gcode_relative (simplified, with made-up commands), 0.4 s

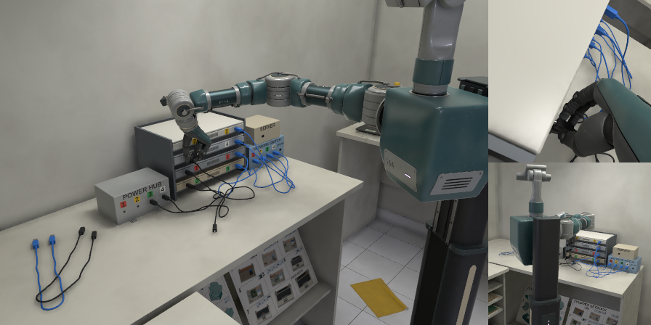R 565 -474 154, 28 -5 -96, -80 -57 -21, 8, tips 15 36 124, 24 59 125, 7 59 125, -10 43 56, -22 42 51. Base. Camera 590 757 639, -15 -91 -38, -99 17 -1

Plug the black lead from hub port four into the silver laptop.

G91 G1 X3.5 Y-5.5 Z0.2 A0.0 B0.0 C0.0 S0.0
